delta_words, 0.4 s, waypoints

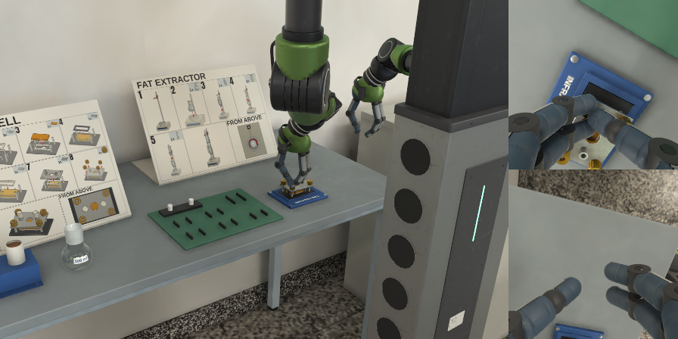R 328 539 1529, 0 100 0, 80 0 -59, 20, tips 0 -19 146, 12 18 146, -12 18 146. L 115 624 1352, 0 100 -1, -84 0 54, 0, tips 0 4 143, 12 -6 146, -12 -4 146. Base. Camera 681, 1 40 92, 100 -2 0

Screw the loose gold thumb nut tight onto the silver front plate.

R right 0 tipaway 0 open 1t500500500i500501500m500500500 L right 3 down 2 cw 49 open 1t500495499i500504498m500505498 B500500500
